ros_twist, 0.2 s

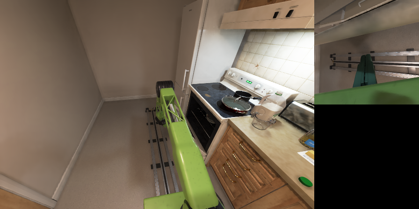R 947 -97 568, 37 -49 -79, -93 -20 -31, 0. Base. Head -9 35. Camera 27 181 1566, 81 -12 -58, -15 -99 0

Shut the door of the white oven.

twist: {linear: {x: 0.001, y: -0.043, z: 0.067}, angular: {x: 0.00, y: 0.00, z: 0.00}}
gripper: {position: 0.000}
cmd_vel: {linear: {x: 0.000, y: 0.000}, angular: {z: 0.00}}
head: {pan: 0.00, tilt: 0.00}
